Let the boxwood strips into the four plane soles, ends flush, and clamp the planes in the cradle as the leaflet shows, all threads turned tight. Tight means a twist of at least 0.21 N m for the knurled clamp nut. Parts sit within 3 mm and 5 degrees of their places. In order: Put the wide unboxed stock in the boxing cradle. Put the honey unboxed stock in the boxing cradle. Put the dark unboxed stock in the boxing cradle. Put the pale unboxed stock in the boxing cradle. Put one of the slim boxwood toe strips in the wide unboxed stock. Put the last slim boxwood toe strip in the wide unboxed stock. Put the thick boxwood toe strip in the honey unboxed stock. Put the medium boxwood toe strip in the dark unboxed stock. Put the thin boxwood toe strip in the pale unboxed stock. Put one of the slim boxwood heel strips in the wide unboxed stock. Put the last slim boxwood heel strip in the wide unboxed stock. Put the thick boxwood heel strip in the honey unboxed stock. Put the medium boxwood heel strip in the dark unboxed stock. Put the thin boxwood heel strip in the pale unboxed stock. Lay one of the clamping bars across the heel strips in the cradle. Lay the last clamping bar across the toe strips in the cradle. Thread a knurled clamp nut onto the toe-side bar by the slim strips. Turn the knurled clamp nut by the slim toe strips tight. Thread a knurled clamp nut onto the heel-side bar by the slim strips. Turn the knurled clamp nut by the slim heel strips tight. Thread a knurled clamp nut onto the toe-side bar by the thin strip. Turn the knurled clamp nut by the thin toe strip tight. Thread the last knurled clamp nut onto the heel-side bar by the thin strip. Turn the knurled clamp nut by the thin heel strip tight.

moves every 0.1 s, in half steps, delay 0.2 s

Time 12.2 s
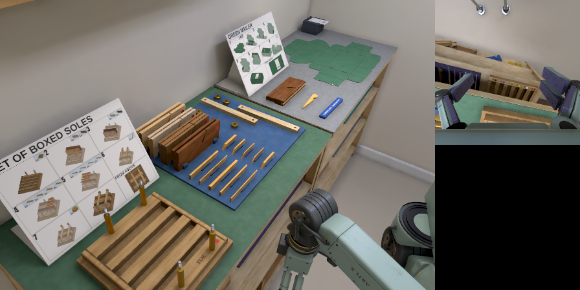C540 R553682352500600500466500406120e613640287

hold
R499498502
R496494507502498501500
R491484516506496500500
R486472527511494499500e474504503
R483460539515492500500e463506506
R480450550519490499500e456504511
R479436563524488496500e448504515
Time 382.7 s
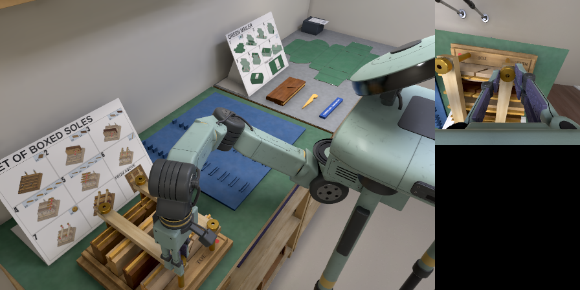C540 R488662351500600500445500417028e511633432

R501500498502614501500e508488500
R501500498502612501500e499502498
R499500498500614500500e498504499
R499500498499616502500e504494501
R499500498499612502500e500500500
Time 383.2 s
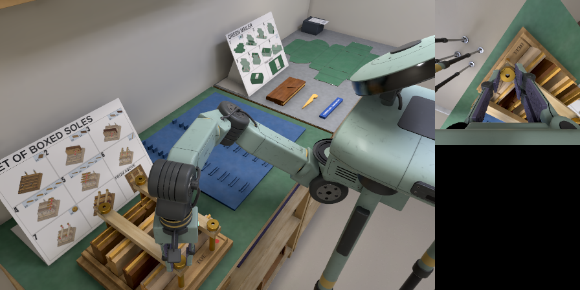C540 R488662351501600501400501507028e514629432

R499500498499616502500e502498501
R498500499499614502500e498504499
R498500499499614502500
R498500499501616502500e497502497
R498500499502614501500
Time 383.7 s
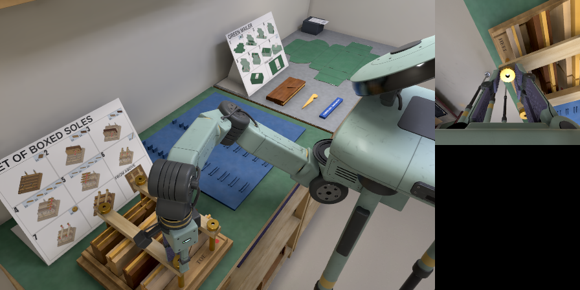C540 R488662351501600500455500589028e514629433

R498500499500600500500e495508496
R498500499499574502500
R498500499501558502500e499502498
R498500499500550500500
R498500499500548500500
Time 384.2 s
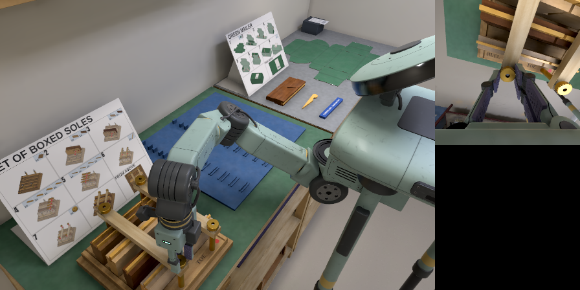C540 R488662351500600500538500592028e513629432

R498500499500550500500e500500500
R499500498500542500500e495510496
R499500498500530500500
R498500499499522502500
R498500499499518502500
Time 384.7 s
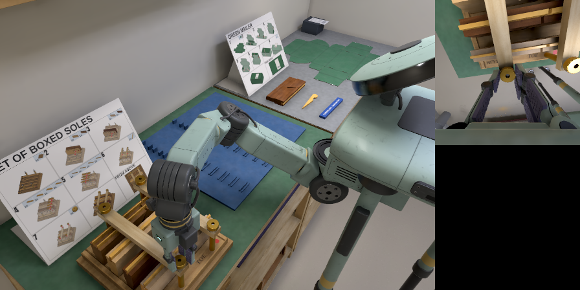C540 R488662351501600500572499570029e513629432

R498500499500516500500
R498500499500518500500
R498500499500518500500
R498500499500518500500
R498500499500518500500
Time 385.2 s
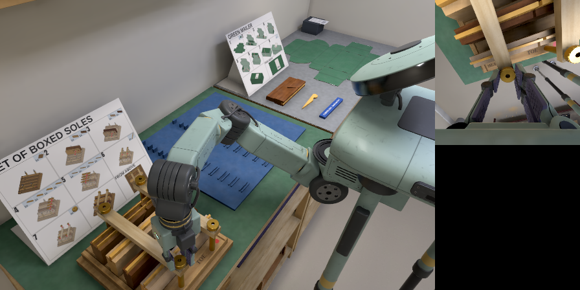C540 R488662351500600500582499557029e514628432

R498500499500516500500
R498500499499516502500
R498500499499518502500
R498500499500514500500
hold
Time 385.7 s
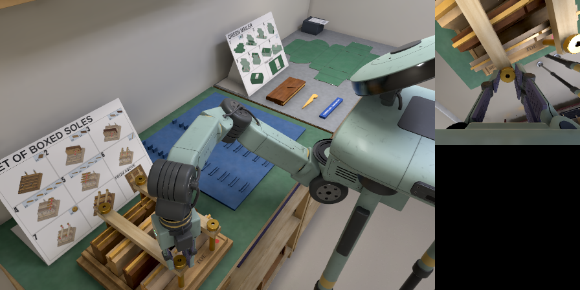C540 R488662351500600500589500545029e515627433

hold
R499500498500524500500e500500500
R499500498499546502500
R498500499499554502500
R498500499500552500500e504496501
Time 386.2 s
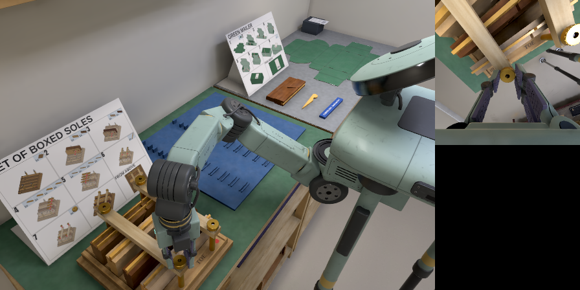C540 R488662351501600501595499531029e515626433

R498500499500532500500
R498500499500514500500
hold
hold
R498500499500500500516
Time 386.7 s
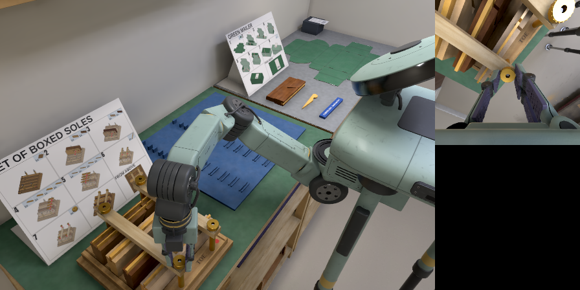C540 R488662351501600500600499502028e516625433

hold
hold
hold
hold
hold
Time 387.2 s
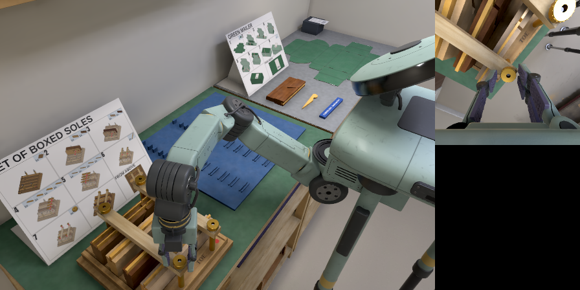C540 R487662351501600500600499501044e516625433

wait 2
R502500501500484500493
R502500501500464500500
R502500501500436500500
R502500499500410500500
R501500498500400500500e481532495
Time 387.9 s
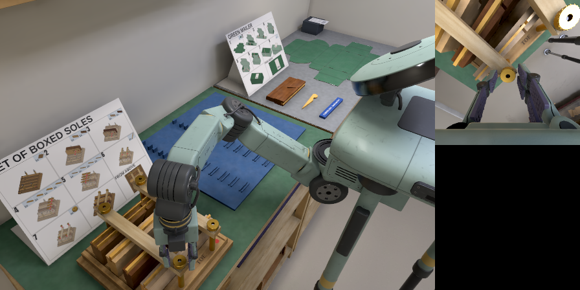C540 R488662351500600501598500519038e516626433

R501500498500402500500
R500502500500438500500
R500500500500476500500
hold
R500500500500500500481
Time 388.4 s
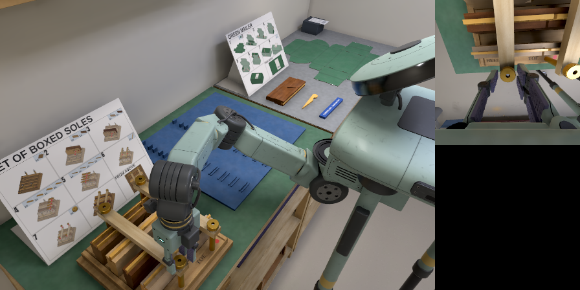C540 R488662350500600500561500579038e512632432

hold
hold
hold
hold
hold
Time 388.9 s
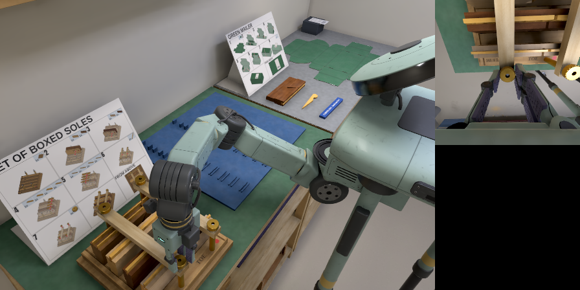C540 R488662351500600500561500579029e512632432

R500500500500502500500
R500500500500520500500
R500500500500538500500
R500500500500550500500
R501500498500552500500
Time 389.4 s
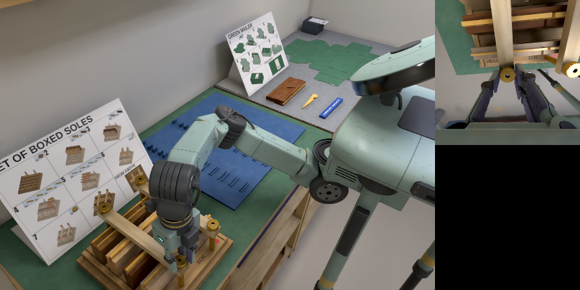C540 R488662351500600500568500573029e512631432

R500500500500550500500
R500500500500550500500
R500500500500550500500
R500500500500550500500
R500500500500550500500e506492502
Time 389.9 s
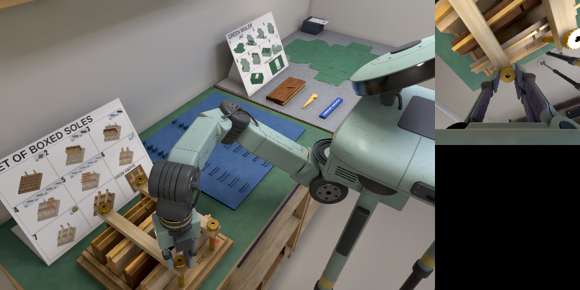C540 R488662351500600501593500536029e514628433

R500500500500546500500
R500500500500530500500
hold
hold
R500500500500504500500
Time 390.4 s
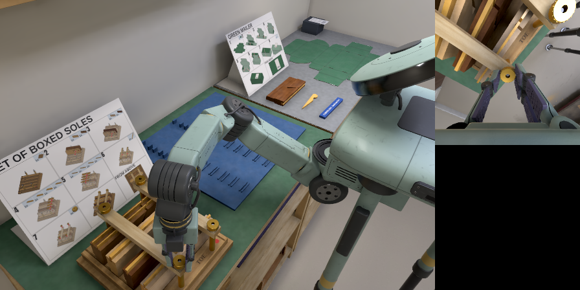C540 R488662351500600501600500502029e516625433

R500500500500508500500
R500500500500510500500
R500500500500510500500
R500500500500500500500
hold
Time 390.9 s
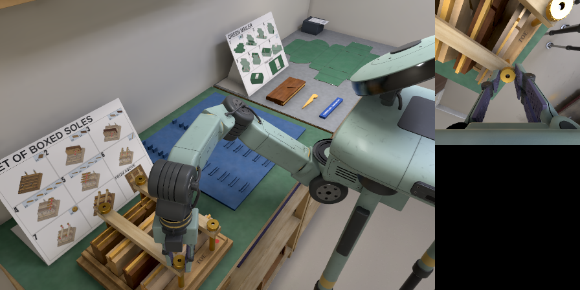C540 R488662351500600501600500497028e516625433

hold
hold
hold
R500500500500498500522
hold
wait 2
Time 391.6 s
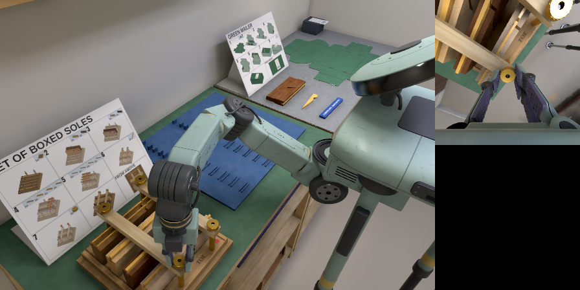C540 R488662351500600501600500497029e516625433

hold
hold
hold
R500488500500498500500
R500468500500494500500
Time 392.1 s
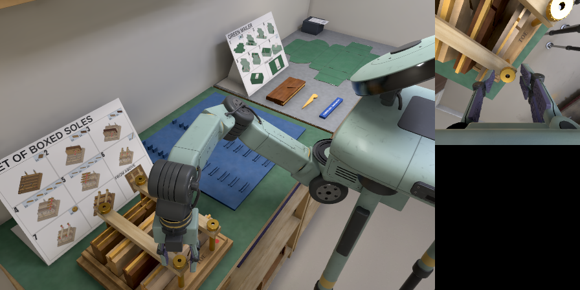C540 R488662351500600501600500498050e516625433

R515448498500486500500
R537436496500480500520e506490485
R562446492500480500500e503496490
R582472489500482500500e501498498
R580490489500488500500e501496502
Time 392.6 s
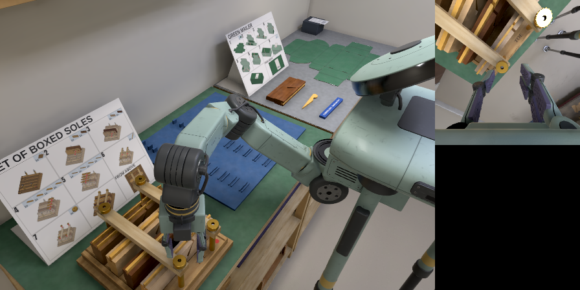C540 R493651350500600500600500509052e518622431

R560496492500492500500e502498501
R535498495
R513500499501498498500
hold
hold
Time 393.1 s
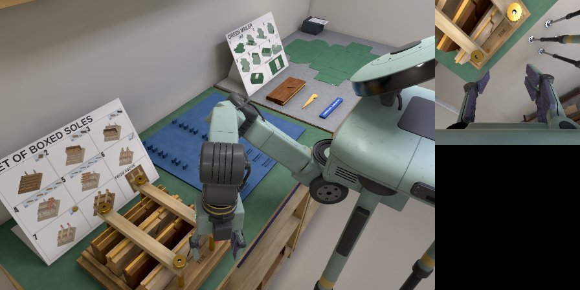C540 R508648348499600500598501517070e518621431

hold
hold
hold
hold
hold
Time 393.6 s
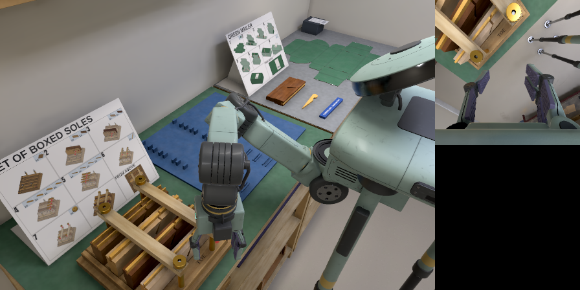C540 R508648348500600500598500518070e518622431

hold
hold
hold
hold
hold
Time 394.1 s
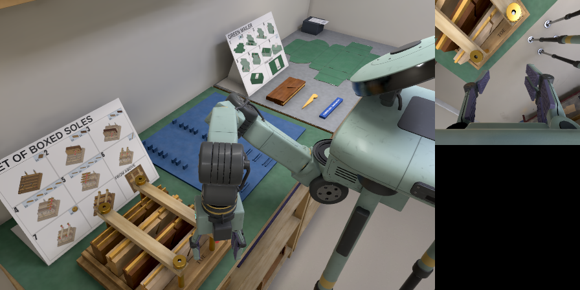C540 R508649348500600500598500518070e518622431

done
